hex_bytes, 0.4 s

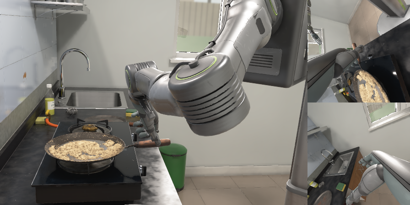R 302 205 1854, -84 53 -9, -6 7 100, 114, tips 18 -13 147, 25 124 148, 5 125 149, -15 125 145, -33 123 122. L -62 336 925, -57 77 29, -69 -25 -68, 0, tips 76 -114 95, 28 -96 125, 5 -100 132, -16 -94 126, -38 -82 108. Camera 550, 1 24 97, 100 -5 0

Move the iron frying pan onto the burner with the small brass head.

8008008008008008000008008008008008008008008008008008008008008008008675B77DE9619B03CDFFF800800800800800800800800800800800800800800800
